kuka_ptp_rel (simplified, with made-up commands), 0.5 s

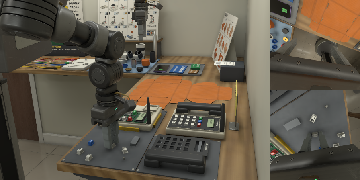R joints 97 37 -118 109 -65 -2 0, 483 -277 823, 0 0 -100, -35 -93 0, 24. L joints -46 135 44 106 -71 25 143, 495 396 1029, 0 0 -100, 0 -100 0, 110. Torso joints 699. Base. Camera 691 -1047 1240, -16 94 -31, 99 15 -5

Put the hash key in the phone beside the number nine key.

R: PTP_REL {A1 0.06, A2 -0.06, A3 0.04, A4 -0.14, A5 -0.11, A6 0.22, A7 -0.04}
R: GRIP(12.3)
